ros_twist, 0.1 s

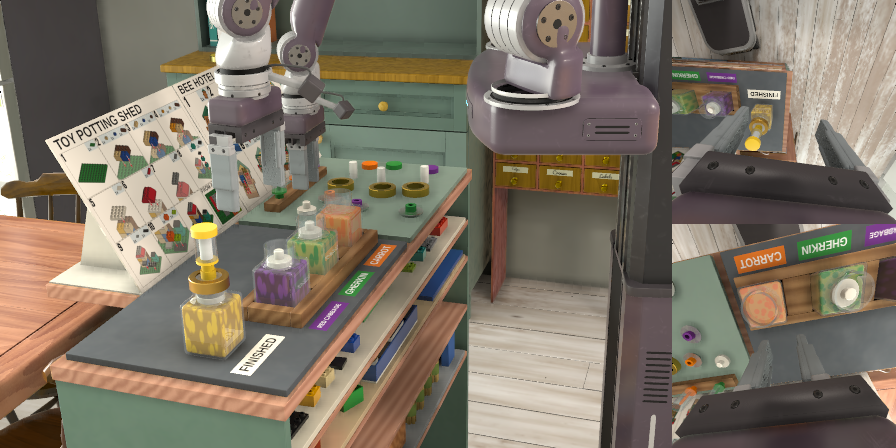R 437 -64 1015, -1 0 -100, 21 98 0, 36. L 414 393 1154, 1 0 -100, 34 94 0, 94. Base. Camera 120 1490 1534, 16 -92 -36, -99 -15 -4

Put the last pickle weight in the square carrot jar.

right_twist: {linear: {x: 0.049, y: -0.222, z: -0.055}, angular: {x: 0.00, y: 0.00, z: 0.00}}
right_gripper: {position: 0.036}
left_twist: {linear: {x: 0.000, y: 0.000, z: 0.000}, angular: {x: 0.00, y: 0.00, z: 0.00}}
left_gripper: {position: 0.094}
cmd_vel: {linear: {x: 0.000, y: 0.000}, angular: {z: 0.00}}
